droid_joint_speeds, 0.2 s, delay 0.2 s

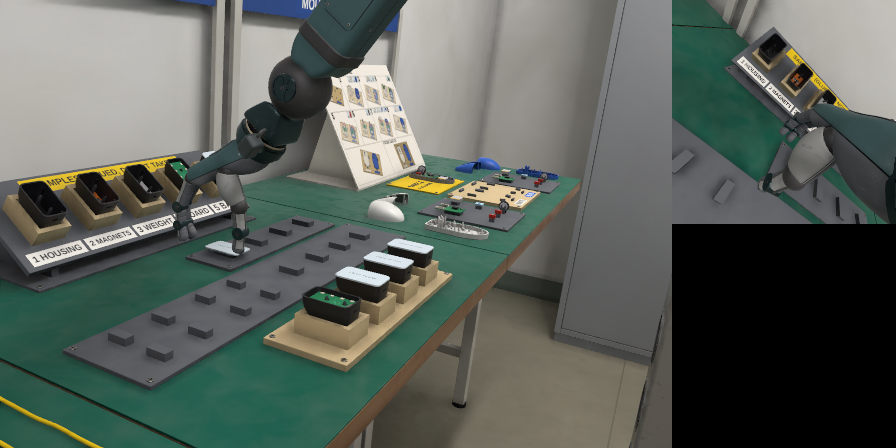R joints 90 65 79 -1 0, 73 -678 51, 0 0 -100, 0 -100 0, 70, tips 15 4 125, 24 89 125, 6 89 126. Torso joints 730. Base. Camera 705 -170 310, -86 -44 -28, -48 88 8

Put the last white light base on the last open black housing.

[0.00, 0.03, -0.07, 0.04, 0.00, 0.27, 0.000, 0.000, 0.000, 0.000, 0.000, 0.000, 0.000, 0.000, 0.000, 0.000, 0.000, 0.000, 0.00]
